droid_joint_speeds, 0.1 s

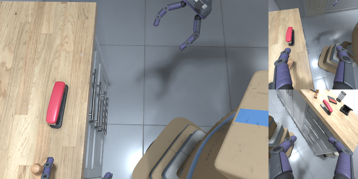R joints 95 69 -72 116 -55 30 148, 393 -197 1028, 18 78 -59, 96 0 29, 91, tips 0 -56 146, 0 51 147. L joints 13 140 -21 129 12 42 -166, 329 268 1082, 30 -70 -65, -91 -42 3, 126, tips 0 75 146, 0 -74 147. Torso joints 420. Camera 212 184 1718, 21 -24 -95, -78 -63 -1

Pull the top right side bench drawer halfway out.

[-0.39, -0.30, -0.15, 0.47, 0.40, -1.23, -0.29, 0.41, 0.000, 0.024, 0.001, 0.000, -0.035, 0.002, 0.00, 0.00, 0.00, 0.00, 0.00, 0.00, 0.00, 0.00, 0.000, 0.000, 0.000, 0.000, 0.000, 0.000, 0.000]
